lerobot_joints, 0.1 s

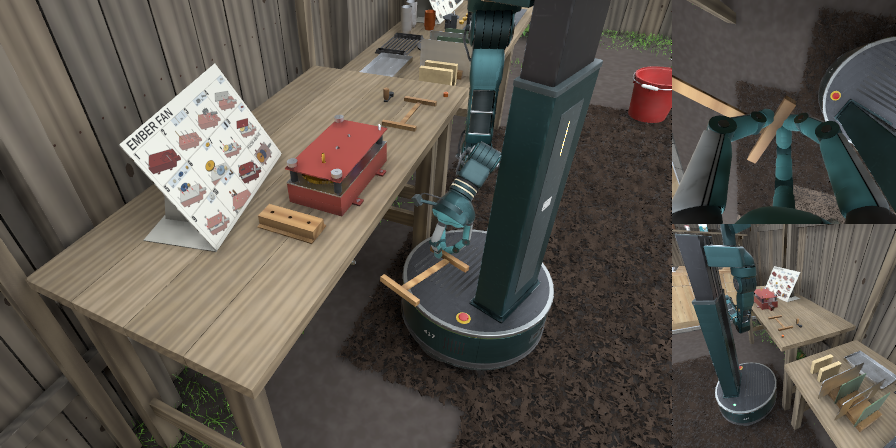R joints -124 12 116 -28 -84 -152, -103 387 710, 1 19 -98, -4 -98 -19, 7, tips 0 -22 152, 6 3 151, -6 4 148. Torso joints 481. Base. Camera -592 1151 1543, 59 -50 -64, -68 -73 -6
{"j1.pos": -124.4, "j2.pos": 11.9, "j3.pos": 116.4, "j4.pos": -27.8, "j5.pos": -84.4, "j6.pos": -152.1, "grip.pos": 5, "thumb_x.pos": 0.0, "thumb_y.pos": -21.7, "thumb_z.pos": 152.5, "index_x.pos": 5.9, "index_y.pos": 3.4, "index_z.pos": 151.3, "middle_x.pos": -6.3, "middle_y.pos": 3.7, "middle_z.pos": 147.9, "t1.pos": 481.0, "forward.pos": 0.0, "left.pos": 0.0, "turn_left.pos": 0.0}

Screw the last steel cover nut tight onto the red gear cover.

{"j1.pos": -124.4, "j2.pos": 11.9, "j3.pos": 116.6, "j4.pos": -27.8, "j5.pos": -84.5, "j6.pos": -152.2, "grip.pos": 0, "thumb_x.pos": 0.0, "thumb_y.pos": -5.4, "thumb_z.pos": 144.8, "index_x.pos": -11.2, "index_y.pos": -6.5, "index_z.pos": 139.0, "middle_x.pos": 2.3, "middle_y.pos": -1.1, "middle_z.pos": 142.7, "t1.pos": 506.5, "forward.pos": 0.1, "left.pos": 0.0, "turn_left.pos": 0.0}
